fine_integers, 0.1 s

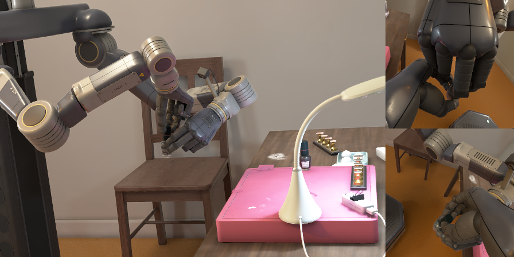R 463 36 896, -26 -3 -96, -12 99 0, 10, tips 17 36 123, 24 60 124, 5 61 125, -10 43 56, -22 41 51. L 466 36 850, -75 -35 -57, -42 91 0, 22, tips 13 -26 124, 23 -64 125, 6 -62 125, -10 -43 56, -22 -42 51. Camera 1463 -1200 1226, -58 78 -21, 81 58 -10
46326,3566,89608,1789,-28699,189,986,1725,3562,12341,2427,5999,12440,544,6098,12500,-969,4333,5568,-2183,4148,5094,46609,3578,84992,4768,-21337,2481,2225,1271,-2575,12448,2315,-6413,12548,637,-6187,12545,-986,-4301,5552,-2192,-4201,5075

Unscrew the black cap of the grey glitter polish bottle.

46281,3572,89637,4918,-28432,598,0,1716,6245,11146,2171,4678,11951,518,4719,11797,-978,4358,5548,-2135,4109,5144,46622,3439,85016,2595,-21619,1343,718,1923,-5902,11247,2060,-4503,11860,577,-4947,12013,-996,-4322,5521,-2157,-4201,5078
